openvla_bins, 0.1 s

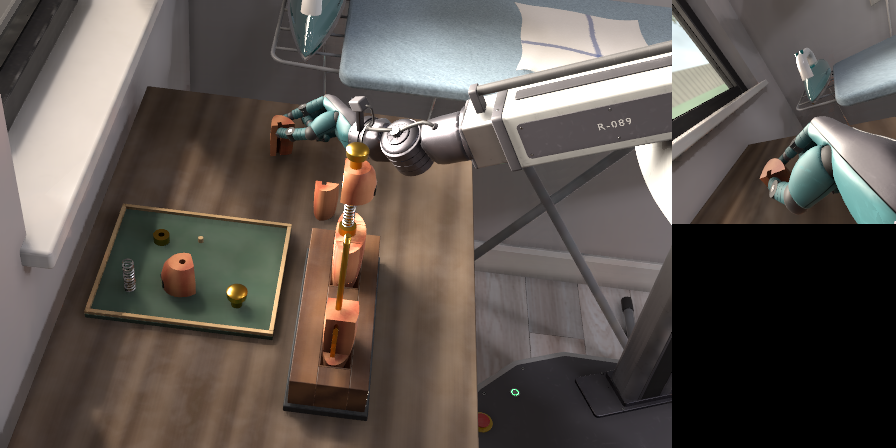R -82 -161 1591, -96 19 23, 5 -66 75, 4, tips 15 27 121, 16 61 122, 7 32 70, -8 29 64, -17 31 57. Base. Camera 1053, 9 -72 -69

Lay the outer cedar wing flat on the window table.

128 129 129 128 129 128 0 128 128 128 128 128 128 128 128 128 128 128 128 128 128 128 128 128 128
